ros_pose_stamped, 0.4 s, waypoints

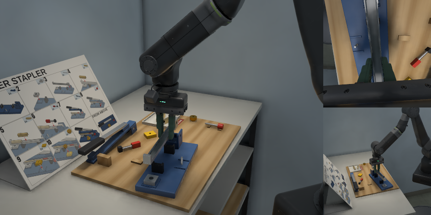R 427 305 947, 1 0 -100, 60 80 0, 20. Base. Camera -324 558 1349, 88 -28 -38, -31 -95 -1
pose: {position: {x: 0.4266, y: 0.3046, z: 0.9465}, orientation: {x: 0.318, y: 0.948, z: 0.000, w: 0.005}}
gripper: {position: 0.0197}
base: {forward: 0.0000, left: 0.0000, turn_left: 0.000}

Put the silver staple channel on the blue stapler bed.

pose: {position: {x: 0.4243, y: 0.3035, z: 0.9445}, orientation: {x: 0.318, y: 0.948, z: 0.000, w: 0.004}}
gripper: {position: 0.0097}
base: {forward: 0.0006, left: -0.0003, turn_left: 0.000}
